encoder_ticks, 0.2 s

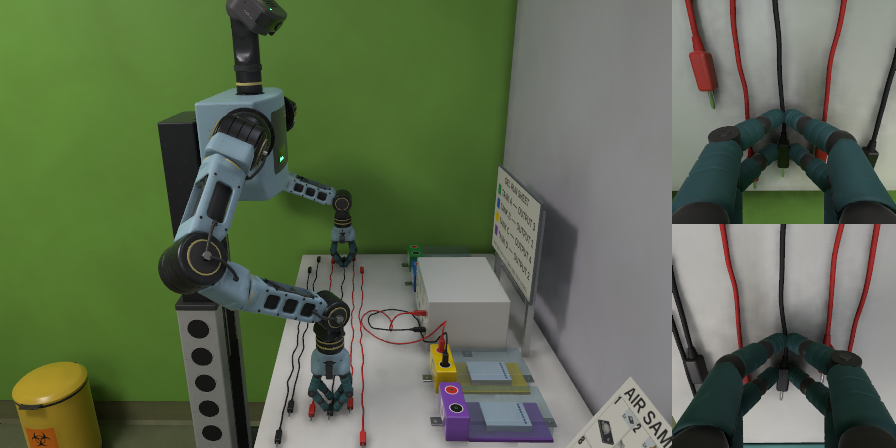R joints -24 55 -25 109 35 -62 34, 246 -320 16, 0 1 -100, 100 1 0, 0, tips 19 -5 132, 19 9 132, -19 11 131, -19 -12 131. L joints -35 36 8 101 37 -69 -1, 243 418 16, 0 0 -100, -100 0 0, 0, tips 19 7 132, 19 -7 132, -19 -12 130, -19 11 131. Torso joints 856. Base. Camera 323 -1250 763, -6 94 -34, 100 5 -2
1779,2673,1760,3288,2452,1347,2434,0,19,-5,132,19,9,132,-19,11,131,-19,-12,131,1655,2453,2141,3192,2464,1265,2042,0,19,7,132,19,-7,132,-19,-12,130,-19,11,131,856,0,0,2048

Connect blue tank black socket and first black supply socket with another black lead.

1778,2674,1761,3292,2449,1345,2438,0,19,30,105,19,-38,89,-19,-34,92,-19,32,94,1655,2452,2141,3194,2459,1265,2046,0,19,-28,105,19,39,88,-19,33,93,-19,-34,92,856,0,0,2048
